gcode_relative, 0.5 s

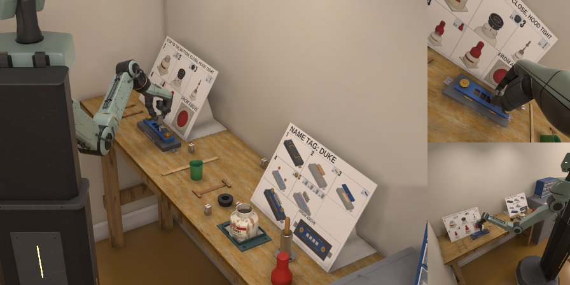R 745 -247 99, 1 0 -100, 51 -86 0, 3, tips 20 42 148, 21 73 150, 8 54 76, -13 52 67. Base. Camera -1559 -460 1366, 86 0 -52, 0 -100 0

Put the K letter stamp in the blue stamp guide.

G91 G1 X-0.3 Y0.9 Z-24.9 A-1.8 B-0.9 C-0.9 S0.0
